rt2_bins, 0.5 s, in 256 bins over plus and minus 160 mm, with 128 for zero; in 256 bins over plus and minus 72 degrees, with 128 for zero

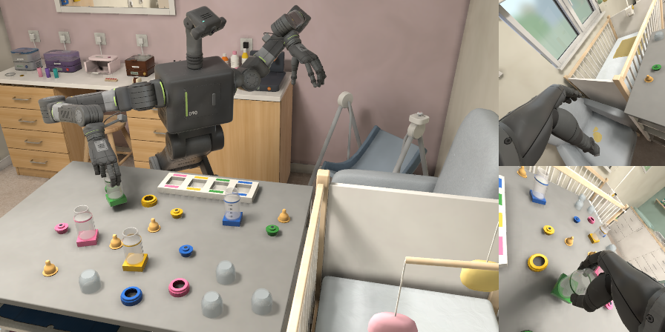R 350 -421 114, 0 0 -100, 100 9 0, 44, tips 15 17 124, 24 76 125, 6 75 125, -9 40 60, -21 40 55. L 399 287 347, 17 3 -99, -96 -20 -17, 96, tips 15 12 123, 21 -106 124, 4 -106 125, -13 -107 122, -28 -104 102. Base. Camera 1711 -570 848, -79 38 -47, 44 90 -2

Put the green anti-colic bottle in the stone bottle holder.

0 149 237 138 127 128 158 178 128 128 128 128 128 128 128 128 128 128 129 126 128 129 126 128 128 128 128 128 128 0 128 128 128 128 128 128 128 128 128 128 128 128 128 128 128 128 128 128
